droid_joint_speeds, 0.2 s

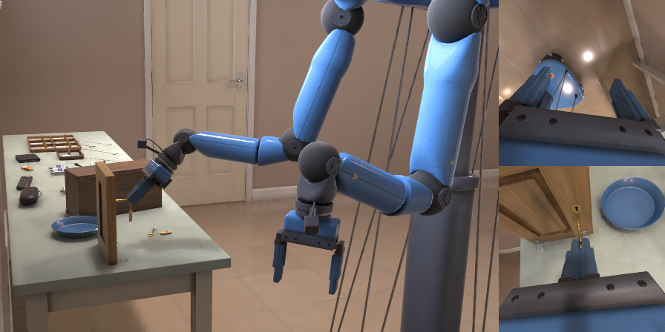R joints 33 11 84 27 -58 141, 594 -454 133, 71 -1 -71, -2 -100 0, 3. L joints 12 1 114 1 -110 -143, 438 286 161, 8 1 -100, 74 -67 6, 94. Torso joints 804. Base. Camera 956 1204 615, -39 -89 -22, -92 39 2

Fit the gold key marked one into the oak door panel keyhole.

[-0.05, 0.09, -0.12, -0.02, 0.05, 0.03, 1.00, 0.00, 0.00, 0.00, 0.00, 0.00, 0.00, 0.00, 0.000, 0.000, 0.000, 0.00]
